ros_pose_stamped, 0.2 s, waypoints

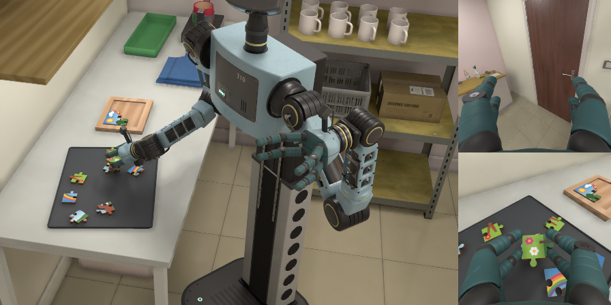R 321 -383 81, 20 -78 -59, -97 -25 0, 34, tips 19 -25 131, 19 25 131, -19 28 131, -19 -27 131. L 361 471 627, 99 -8 -7, -9 -99 -12, 112, tips 19 66 131, 19 -66 131, -19 -66 131, -19 66 131. Base. Camera 1043 1167 1381, -49 -63 -60, -80 59 4
right_pose: {position: {x: 0.3209, y: -0.3828, z: 0.0806}, orientation: {x: 0.703, y: -0.547, z: 0.360, w: 0.278}}
right_gripper: {position: 0.0339}
right_thumb: {thumb_x: 0.0186, thumb_y: -0.0253, thumb_z: 0.1312}
right_index: {index_x: 0.0186, index_y: 0.0248, index_z: 0.1311}
right_middle: {middle_x: -0.0186, middle_y: 0.0278, middle_z: 0.1314}
right_ring: {ring_x: -0.0186, ring_y: -0.0275, ring_z: 0.1314}
left_pose: {position: {x: 0.3613, y: 0.4708, z: 0.6268}, orientation: {x: -0.728, y: 0.074, z: -0.681, w: 0.014}}
left_gripper: {position: 0.1117}
left_thumb: {thumb_x: 0.0186, thumb_y: 0.0661, thumb_z: 0.1310}
left_index: {index_x: 0.0186, index_y: -0.0661, index_z: 0.1310}
left_middle: {middle_x: -0.0186, middle_y: -0.0661, middle_z: 0.1310}
left_ring: {ring_x: -0.0186, ring_y: 0.0662, ring_z: 0.1310}
base: {forward: 0.0000, left: 0.0000, turn_left: 0.000}

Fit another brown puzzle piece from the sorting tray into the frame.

right_pose: {position: {x: 0.3205, y: -0.3830, z: 0.0806}, orientation: {x: 0.703, y: -0.547, z: 0.360, w: 0.278}}
right_gripper: {position: 0.0345}
right_thumb: {thumb_x: 0.0186, thumb_y: -0.0254, thumb_z: 0.1307}
right_index: {index_x: 0.0186, index_y: 0.0252, index_z: 0.1312}
right_middle: {middle_x: -0.0186, middle_y: 0.0103, middle_z: 0.1264}
right_ring: {ring_x: -0.0186, ring_y: -0.0105, ring_z: 0.1264}
left_pose: {position: {x: 0.3606, y: 0.4705, z: 0.6271}, orientation: {x: -0.728, y: 0.074, z: -0.681, w: 0.014}}
base: {forward: -0.0040, left: -0.0048, turn_left: 0.000}
